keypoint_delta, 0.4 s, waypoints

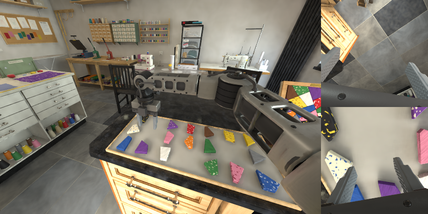R -59 349 429, 1 100 0, 95 -1 -32, 62. L -312 -22 -30, 0 100 0, -92 0 -39, 110. Base. Head -23 31. Camera 411, 0 51 86, 100 0 0

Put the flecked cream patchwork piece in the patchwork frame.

R437512521498499502498501502 L500500499 B500500500 E502499
